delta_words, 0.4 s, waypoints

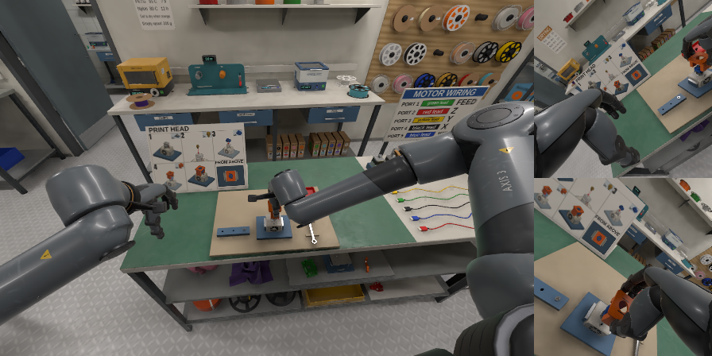R 26 525 455, 0 100 1, -6 -1 100, 45, tips 16 15 123, 26 76 125, 6 76 124, -13 42 57. L -252 404 311, 0 100 0, 7 0 -100, 69, tips 17 -4 123, 27 -89 125, 6 -89 125, -13 -40 67. Camera 668, 0 66 75, 100 0 0

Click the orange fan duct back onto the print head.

R left 1 down 26 away 2 tipright 1 close 14t504533492i499483497m500484496r500501499 L down 1 away 1 tipaway 0 open 1t499501500i500500500m500500500r500500500
